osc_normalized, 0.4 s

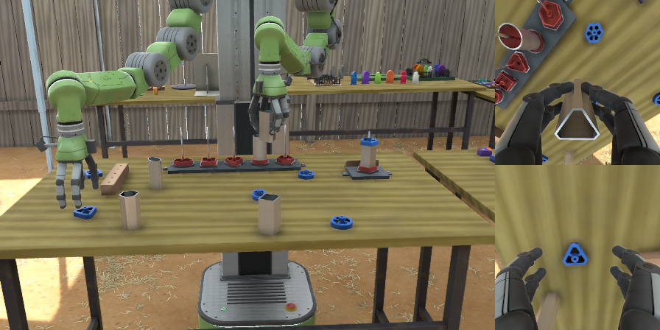R 576 -451 57, 0 0 -100, -100 4 0, 106, tips 18 -61 147, 18 61 147, -18 62 147, -18 -61 147. L 383 31 165, 0 -1 -100, 73 68 0, 8, tips 19 12 145, 18 -13 145, -18 -26 146, -18 26 146. Base. Camera 1680 -54 478, -95 2 -31, 2 100 -2

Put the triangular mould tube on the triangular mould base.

[0.012, 0.017, -0.001, 0.000, 0.000, 0.000, -0.28, 0.000, 0.043, 0.000, 0.000, -0.095, 0.000, 0.000, -0.088, 0.000, 0.000, 0.086, 0.000, -0.284, -0.188, 0.116, 0.003, -0.003, -0.100, 1.00, 0.000, 0.000, 0.000, 0.000, 0.000, 0.000, 0.000, 0.000, 0.000, 0.000, 0.000, 0.000, 0.000, 0.000, 0.000]
